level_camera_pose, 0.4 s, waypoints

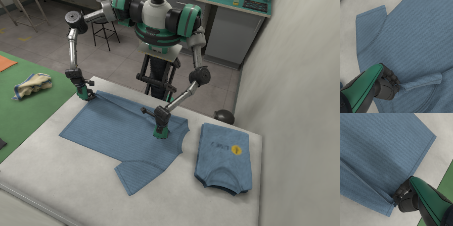R -443 821 708, 24 76 60, -29 65 -71, 0, tips 11 51 119, 18 54 125, 3 57 125, -12 51 122, -28 53 109. L 11 816 464, 23 79 57, 29 -61 73, 0, tips 13 -45 122, 18 -57 126, 3 -56 125, -12 -51 122, -28 -53 110. Base. Camera 856, 6 81 58, 100 -7 0
R389705427524576560471565429000t500500500i500500500m500500500r500500500l500500500 L503704366523579557529439573000t500500500i500500500m500500500r500500500l500500500 B500500500

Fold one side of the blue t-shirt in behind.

R389705427524576560471564429000t507519489i502482492m502490495l500501500 L502704365523578558529438573000t507474486i501521491m501507497
